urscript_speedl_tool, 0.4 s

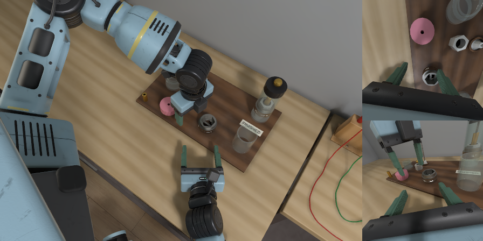R 59 723 278, 0 27 96, 100 -1 0, 80. L 32 698 386, 0 100 0, 78 0 62, 74. Base. Camera 774, 0 89 46, 100 -1 0

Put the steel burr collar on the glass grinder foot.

speedl(in_tool([0.000, 0.000, 0.000, 0.00, 0.00, 0.00]), a=5) # right
rq_move(70) # right
speedl(in_tool([-0.013, 0.013, -0.001, 0.00, 0.00, -0.55]), a=5) # left
rq_move(83) # left
set_base([0.000, 0.000, 0.000])
